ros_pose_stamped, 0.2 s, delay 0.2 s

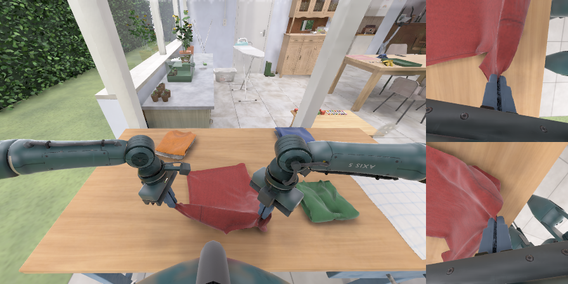R 330 -141 960, -9 9 -99, -77 -64 1, 2. L 373 127 935, -5 -20 -98, -98 22 1, 3. Base. Head 0 39. Camera 115 0 1385, 78 0 -63, 0 -100 0
right_pose: {position: {x: 0.3298, y: -0.1412, z: 0.9596}, orientation: {x: -0.903, y: 0.424, z: 0.059, w: 0.023}}
right_gripper: {position: 0.0024}
left_pose: {position: {x: 0.3734, y: 0.1266, z: 0.9345}, orientation: {x: 0.622, y: -0.776, z: 0.062, w: 0.084}}
left_gripper: {position: 0.0028}
base: {forward: 0.0000, left: 0.0000, turn_left: 0.000}
head: {pan: 0.001, tilt: 0.683}

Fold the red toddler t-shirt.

right_pose: {position: {x: 0.3198, y: -0.1306, z: 0.9312}, orientation: {x: -0.903, y: 0.426, z: 0.045, w: -0.011}}
right_gripper: {position: 0.0016}
left_pose: {position: {x: 0.3681, y: 0.1380, z: 0.9160}, orientation: {x: 0.624, y: -0.775, z: 0.034, w: 0.093}}
left_gripper: {position: 0.0022}
head: {pan: 0.001, tilt: 0.684}
